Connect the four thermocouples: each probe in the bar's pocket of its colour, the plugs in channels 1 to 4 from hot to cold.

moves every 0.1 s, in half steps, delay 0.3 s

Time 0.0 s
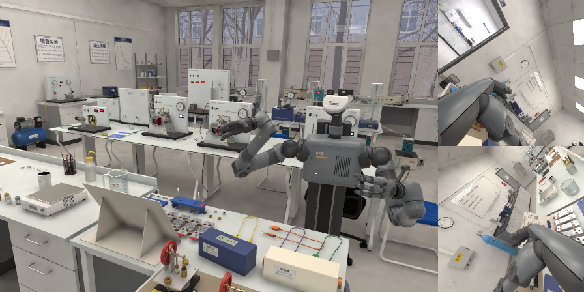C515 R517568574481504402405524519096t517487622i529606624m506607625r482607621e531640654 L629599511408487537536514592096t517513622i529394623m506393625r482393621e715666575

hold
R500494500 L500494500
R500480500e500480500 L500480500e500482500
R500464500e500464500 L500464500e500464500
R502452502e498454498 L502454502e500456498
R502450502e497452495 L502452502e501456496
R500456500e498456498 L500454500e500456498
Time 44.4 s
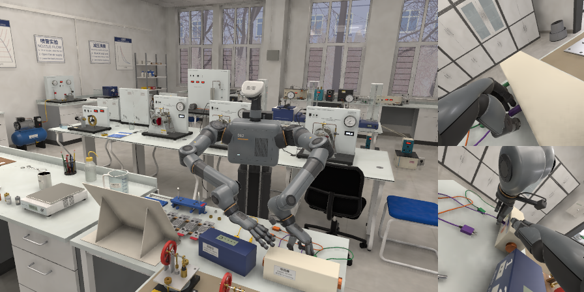C515 R535673520515598490581482444028t558603574i533643596m506653602r478641601e462611611 L582684512496599486410502544024t517473624i525433624m506433624r487460567e616590581

L505452552492538511500
L507466560492548513500
L506482558492552513500
Rr500499500 L502492557492552513500
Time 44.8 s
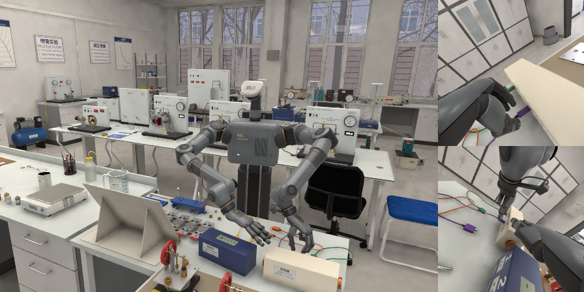C515 R532671523515598490581482444028t558603574i533643596m506653602r478641601e458610613 L582675516491598485415501553024t517473624i525433624m506433624r487460567e620579583

Rr500503496 L498492557489552514500
L496492556489552514500
L498494557491554515500
R500498500 L501502553495554515500
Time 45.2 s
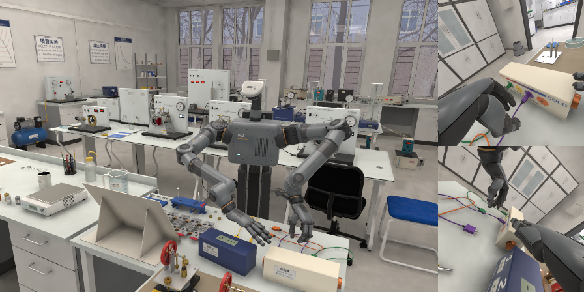C515 R532671523515598490581482444028t558603574i533643596m506653602r479640603e458610613 L583670529475596484443499582024t517473624i525433624m506433624r487460567e638570593

L503510551497552516500e542498546
L501518551501552518500
L499524549503552519500
L499526549503552517500
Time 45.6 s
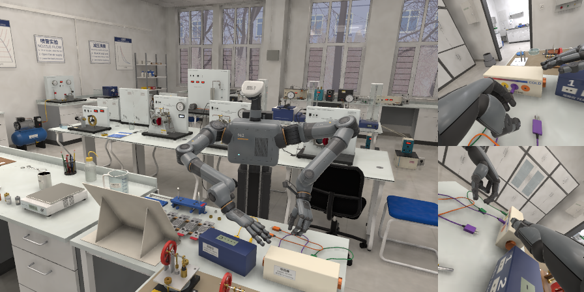C515 R532671523515598490581482444028t558603574i533643596m506653602r478641601e458610613 L582670543458590494485499599024t517473624i525433624m506433624r487460567e655569607

L499528549503552517500
L498528546505552517500
L498528546505552517500
L499522540503544515500
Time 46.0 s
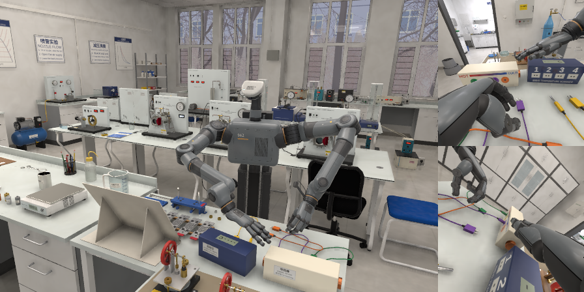C515 R532671523515598490581482444028t558603574i533643596m506653602r478641601e458610613 L581675554449585513521498598024t517473624i525433624m506433624r487460567e655568609

R502500500 L502518535502534511500
L500510520503520507500
hold
hold
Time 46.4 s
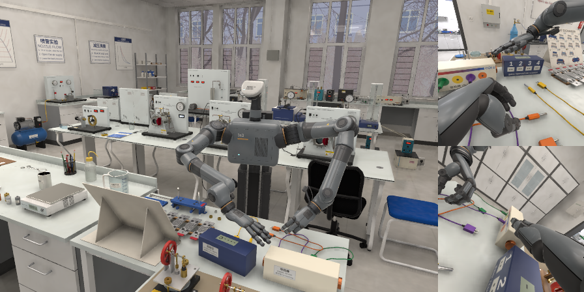C515 R532671523515598490581482444028t558603574i533643596m506653602r478641601e458610613 L581680564448578534554500584024t517473624i525433624m506433624r487460567e650569602

Rr500499500 L498500500500500500500
Rr500503496
hold
hold
hold
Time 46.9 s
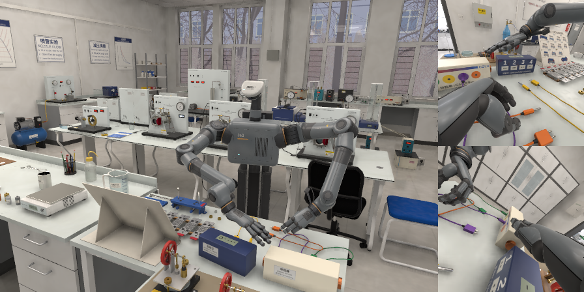C515 R532671523515598490581482444028t558603574i533643596m506653602r479641602e458610613 L581681566448577538559500581024t517473624i525433624m506433624r487460567e649571600

L500498500
R498500502
L500498500
hold
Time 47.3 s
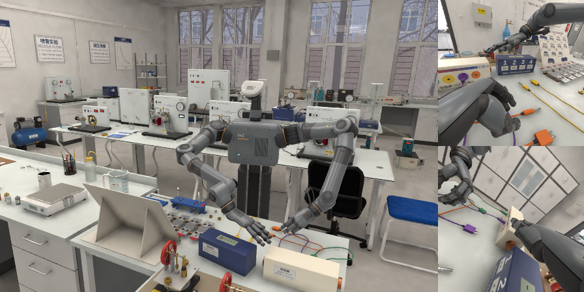C515 R532671523515598490581482444028t558603574i533643596m506653602r478641601e458610613 L581681566448577538559500581024t517473624i525433624m506433624r487460567e649571600

hold
hold
L485504505490500488500
L472506511482500474500
R498498500 L459508515475500467500
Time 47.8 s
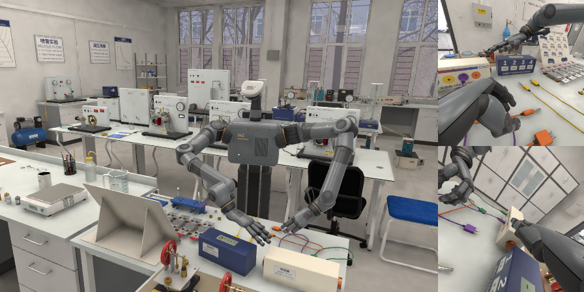C515 R532671523515598490581482444028t558603574i533643596m506653602r478641601e458610613 L581681566448577538559500581024t517473624i525433624m506433624r487460567e649570600

L452510516470500462500
Rr500499500 L454512516471500458500
Rr500503496 L458516519473500459500e500532488
L462526518474500463500e503558482
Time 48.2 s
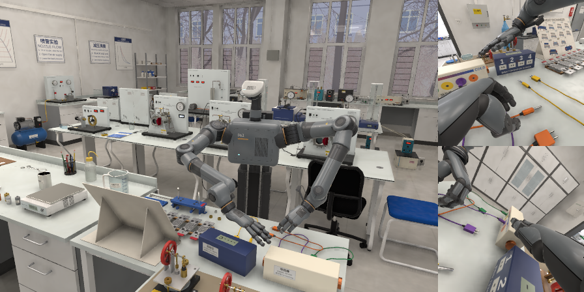C515 R532671523515598490581482444028t558603574i533643596m506653602r478641601e458610613 L574683568464590525559500581024t517473624i525433624m506433624r487460567e647567600

R502500500 L471534513477500467500e485556471
L483532505485500481500
L491530503
L498520500
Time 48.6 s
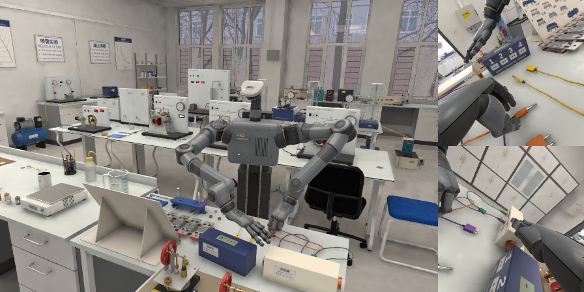C515 R532671523515598490581482444028t558603574i533643596m506653602r479641601e458609613 L566688571493600506559499580024t517473624i525433624m506433624r487460567e645577595

hold
hold
hold
R496502499500498500500 Lt500498500i500502500m500502500
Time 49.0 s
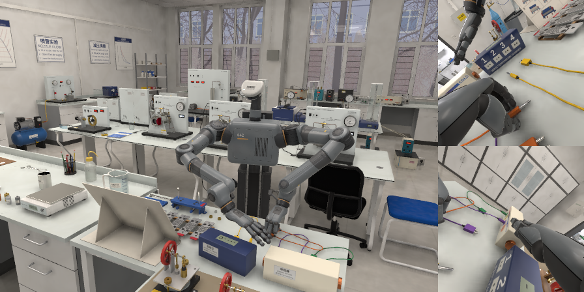C515 R532671523515598490581482444028t558603574i533643596m506653602r478641601e458609613 L564692571498600502559499580024t517474623i525433624m506433624r487460567e643580593

R490504498500494500500 L500502498500502498500t500496500i500504500m500504500
R487504496500494500500
R485504495500494500500 Lt500496500i500504500m500504500
R485502495500494500500 Lt500495500i500504500m500504500
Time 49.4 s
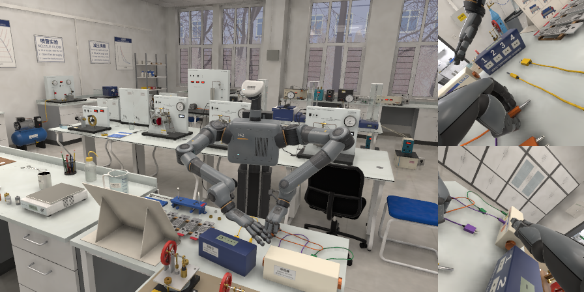C515 R532671523515598490581482445028t558603574i533643596m506653602r478641601e458610613 L564692571498600502559499581023t517473623i525433624m506433624r487460567e643580593

R486504498500494500500r500499500 Lt500495500i500504500m500504500
R488504498500494500500r500503496 Lt500495500i500505500m500504500
R489504496500494500500 Lt500494499i500505500m500504500
Lt500498499i500503500m500504500
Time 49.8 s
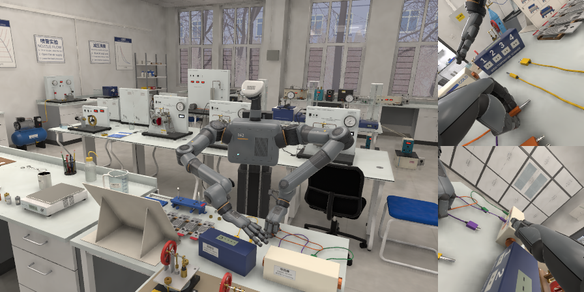C515 R528672522515598491584482449028t558603574i533643596m506653602r478641601e459611614 L564692571499600502560499580014t517470624i525439625m506439624r487460567e642580593

L501500496t501494498i500501499m500501499
L503476492500498500500t501488497i500504498m500503498r500500498
L506450487500494500500t502482495i499507497m500505497r500500497
L512442478500478500500m500507497
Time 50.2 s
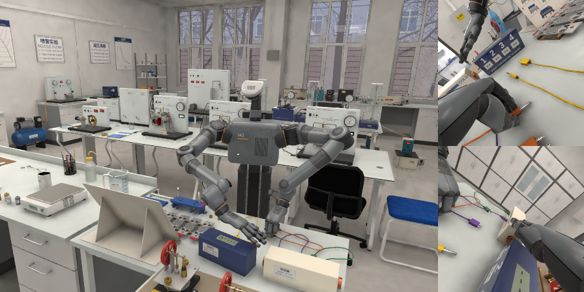C515 R526672521516598491586482452028t558603574i533643596m506653602r479641601e459612614 L564692571499600502560499580010t517469624i524442625m506442625r487460567e642580593

L516452470502462500500i499509497r500500497
L515470462502452500500r500500497
L515484460500448500500r500500497
L515492464500446500500r500500497
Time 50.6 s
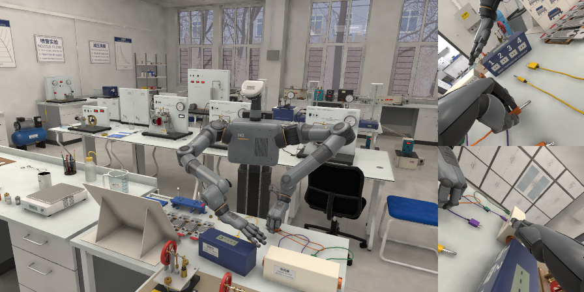C515 R526672521516598491586482452028t558603574i533643596m506653602r478641601e459612614 L566683567499600502550498587008t517466624i525441625m506442624r487460564e645573596

R500500500 L514492466500446500500e480504484
L516490466500446500500r500500497
L515490464500446500500
L515496464500446498500
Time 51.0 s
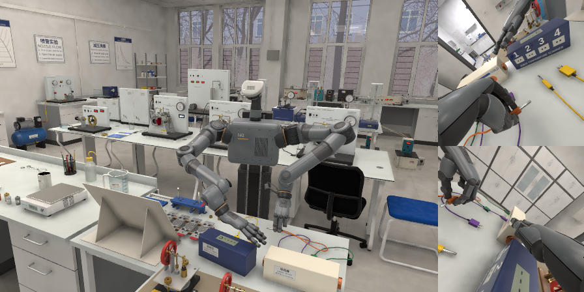C515 R526673521515598491586482452028t558603574i533643596m506653602r478641601e459612614 L570679559498600502512498599008t517466624i525441625m506442624r487460560e643574594

L515500464500446498500r500499499
Rr500499500 L515504464500446500500
Rr500503496 L516504466500446500500
L516504466500448498500r500499499
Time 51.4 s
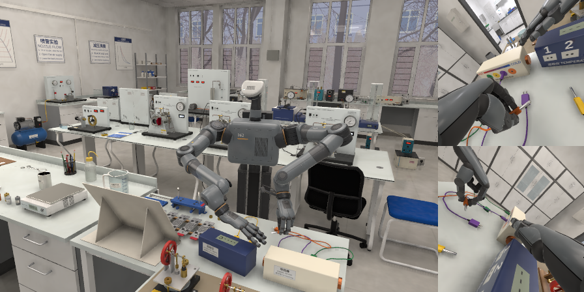C515 R526672521515598491586482452028t558603574i533643596m506653602r478641601e459612614 L573677552497600501475498597008t517466624i525441625m506442624r487460558e639576591

L515506464500448500500
L514506466500448500500
L514504468500452500500
L511504474500460500500
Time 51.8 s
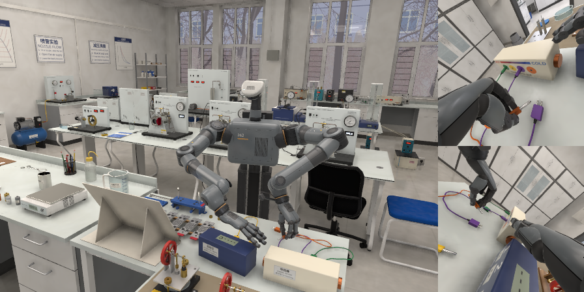C515 R526672521515598491586482452028t558603574i533643596m506653602r479640602e459612614 L576678544497600500438498579008t517466624i525441625m506442624r487459557e633580587

L508502479498470500500
L506500489498484498500
hold
L500500500500500500500
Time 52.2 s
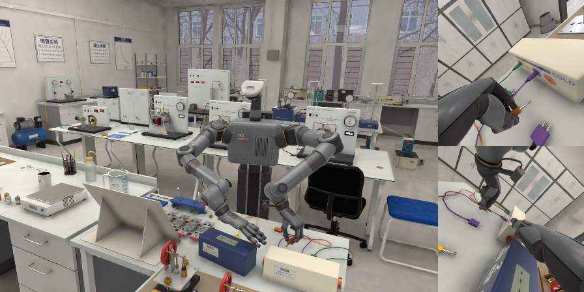C515 R526672521515598491586482452028t558603574i533643596m506653602r478641601e459612614 L579679536497600499413498549008t517466624i525441625m506442624r487458557e626585584

hold
hold
R505502497 L494504487t502481493i499511496m500509495r500499500
R509502496r500499500 L489508474498498502500t502480493m500510495
R514504492r500503496 L486510467
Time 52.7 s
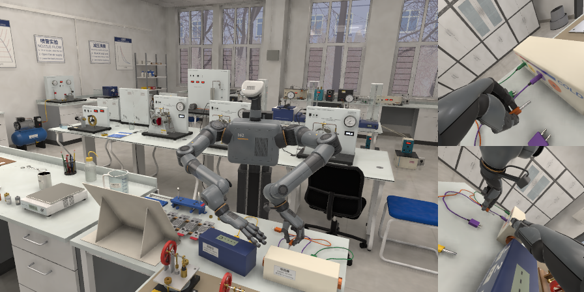C515 R526672521515598491586482452028t558603574i533643596m506653602r478641601e459612614 L580680536498600499411499545008t517466624i525441625m506442624r487458557e626586584

R518506491 L486510465
R518506491 L486508467
R520506491 L487506471498498500500
R518508491e520494489 L490504478
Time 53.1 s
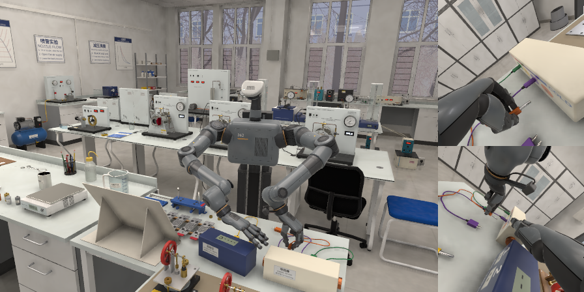C515 R529673520516598491586482452028t558603574i533643596m506653602r479640602e462613612 L577682529497600498410498544008t516466624i525442624m506442624r486457557e621589582

R518510491e522498490 L491502482
R514510492 L494500487
R513512494 L494500489
R509510496 L494498489
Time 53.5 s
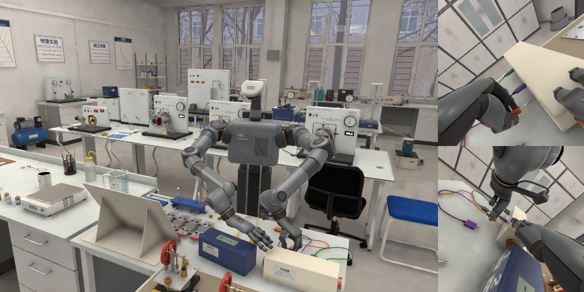C515 R533675518516598491586482452028t558603574i533643596m506653602r478641601e466612610 L575683524498600498410499543008t516466624i525442624m506442624r486457557e617591581

R507508497 L494498489
R505508497 L494498487
R504506499 L492500486
R502502498r500502498 L494500487
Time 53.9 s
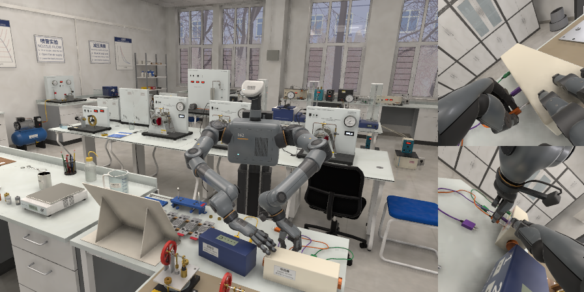C515 R535678516515598491586482452028t558603574i533643596m506653602r478641601e471614609 L574683521498600497410499543008t516466624i525442624m506442624r486457557e614592580

Rr500502497 L494500487
Rr500502497 L492498486
R498502500r500503496 L491498484498502502500
Rr500502497
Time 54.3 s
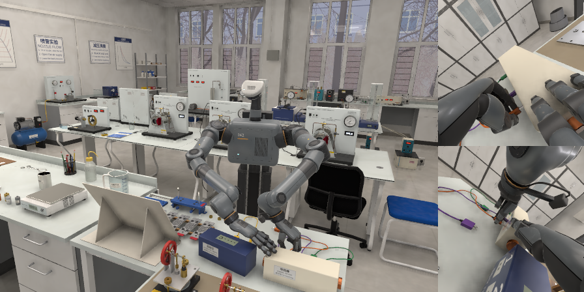C515 R536678516516598491586482452028t558603574i533643596m506653602r478642600e472614609 L573683518498600498410499543007t516466624i524442624m506442624r486457557e612593580

Rr500503496
Rr500503496 L495498495
Rr500503495 Lt505480493
Rr500503495
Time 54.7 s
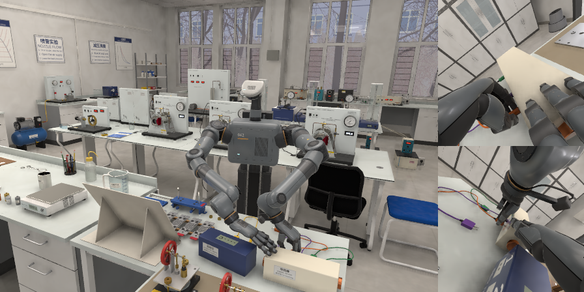C515 R536678516516598491586482452028t558603574i533643596m506653602r478642600e472614609 L572683517497600497410499544007t516466623i524442624m506442624r486457557e611593580

Rr500503496
R498502498r500501499
R499502496
Rm500499501
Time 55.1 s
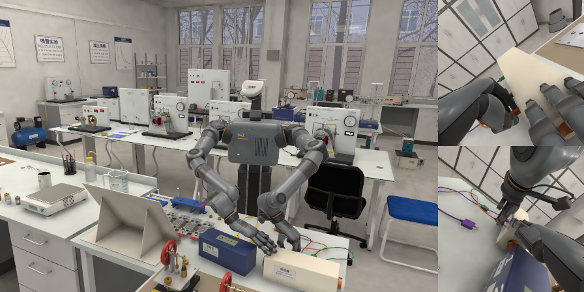C515 R536678516515598491586482452028t558603574i533643596m506653602r478642600e472614609 L572683517497600497410499544007t516466624i525442624m506442624r486457557e611593580

R498502498500502500500r500501498
Rm500499500
Rm500500499
R498504498r500499500 Lt502490497i500506498m500505498
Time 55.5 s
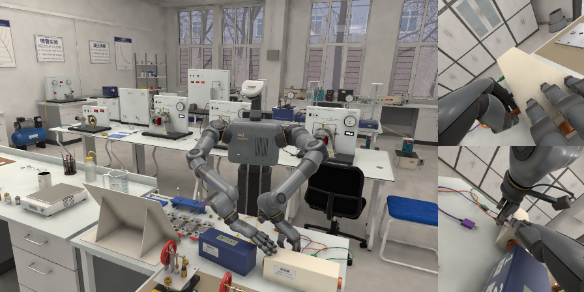C515 R536678516515598491586482452028t558603574i533643596m506653602r478643599e472614609 L572683517497600497410499544007t516466624i525442624m506442624r486457557e611593580

R498506498r500502497 L496500497496500501500t499500500i500501500m500501500
R498508500 L501502506489500502500t500501500i500499500m500499500
R498510500502500500500r500503496 L506506521484502501500t500501500i500498500m500498500
R500510500m500499502r500503496 L510508526486502501500t500502500i500498500m500498500
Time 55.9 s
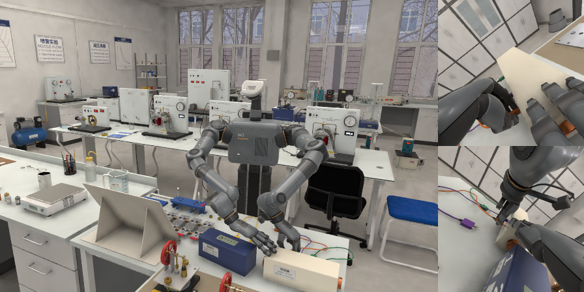C515 R536678516516598490585482451028t558603574i533643596m506653601r478642601e472615609 L572683517497600496410499544009t516467624i525441625m506442624r486457557e611593580

Rm500499502r500503496 L507504516t500502500i500498500m500498500
Rr500502496
Rm500498503r500502496 L500502498
Rr500502495 Lm500499500r500501503
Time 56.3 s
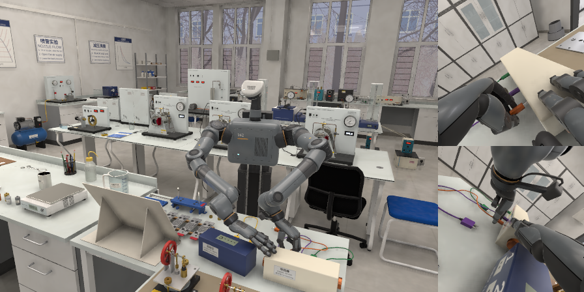C515 R536679516516598490585481452029t558603574i533643596m506654600r478644598e472615609 L573684520496599487411502545013t516468624i525438625m506440624r486457557e615591580

Rm500498502 Lr500501505
Rm500499502r500503494 Lt501500500m500499500r500501505
Rr500500501 L504502499r500501506
Ri500500501m500497503r500498504 Li500499500r500501505
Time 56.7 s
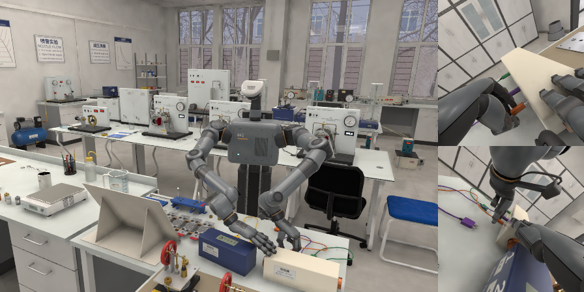C515 R536680516516598490585481452029t558603574i533643596m506655600r478645596e472615609 L573684521496599487411502545015t516470624i525438625m506438624r487458558e616591581

Ri500499501m500496505r500498504 Lr500501504
Ri500499501m500495505r500498502
Rr500499501
R500506500m500496504 Lt500496500i500504500m500502500
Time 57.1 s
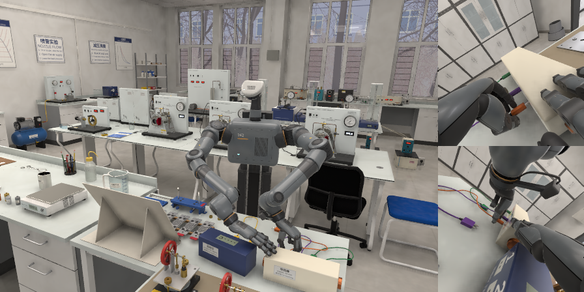C515 R536680516516598490585481451030t558603574i533643596m506655599r478645596e472615609 L573684521496599487411502545016t517470624i525437625m506437624r487460566e616591581

R498514502m500496505 Lt500494500i499506500m500505500
R495524503 L498500500i499506499
R493540505m500495506 Lt500499499i499507499m500505500
R491556506m500493508 L499502496t500500499i500502499m500505500
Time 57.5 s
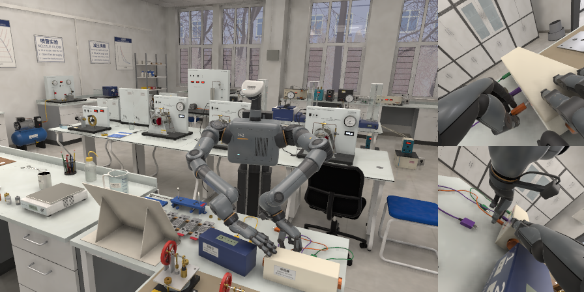C515 R536680516517598490585481452029t558603574i533643596m506654599r478644596e472615609 L574684521496599487411502545014t517468624i525438625m506438624r487460566e616591581

R488566508m500492509 L496502489m500505500
R488570508i499494507m500492510r501495507 L493504484500498500500m500505500
R492562511i499492511m500489514r501492510 L492504478t501492498i499506498m500502498
R494554513i499490514m500486517r501491512 L490504476t502478493i499513496m500508495r500500498
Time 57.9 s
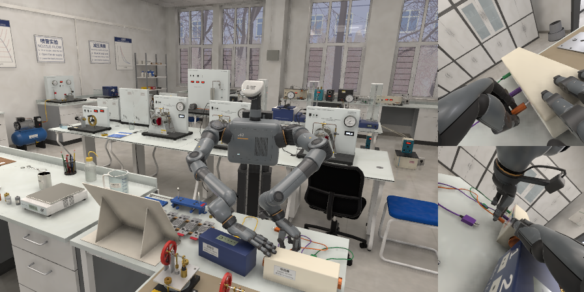C515 R535683516520597487584476452034t558603574i534648589m506660592r478649590e472618610 L573684521496599487410502544009t517468624i525441625m506445625r487460566e616591581

R494552513i498488516m500485519 L489502474t504467485i498518493m500513491r500500497
R495552515i498486518m500483520r501488515 L485500471t506465483i498519492m500515491
R495552517i498485518m500481522r502487517 L483502469i498519492m500516491r500500497
R494552519i498484519m500480523r502486518 L483502469t506466484r500500497
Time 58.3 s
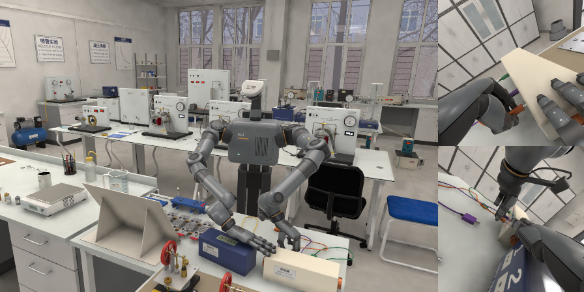C515 R536685516523596484583472452037t558603574i534651585m506662589r477652586e472621612 L573684518496599487410502543006t515466623i524442625m506445624r487460565e613593580

Ri498484519m500479523r502485518 Li498520492
R493552517i498484519m500479523r502487516 Lr500500497
R494536511i498483519m500478523r502485517e515482486 L489500480
R493514503i498485516m500478523r502484517e513472482 L491500484
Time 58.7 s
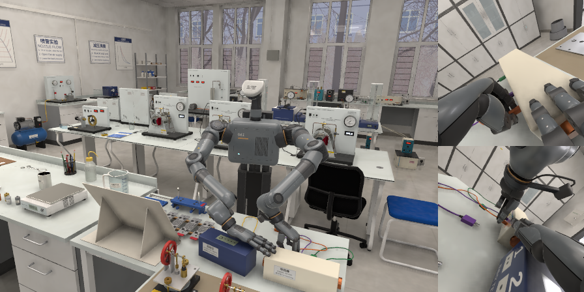C515 R536684517523596484582472450034t558603574i534648589m506660592r477650589e471621612 L572684517497599487410502543005t515465623i524442625m506445624r487460561e611594580

R496484497i498485515m500478522r502485515e509464481 L492502488t506465483i498521491m500517491r500499498
R497462495i498486513m500477520r502486513e503458482 L496500491
R497472495i499489509r501489509 L495500493
Ri500501499r500502499 Lm500517490r500499499
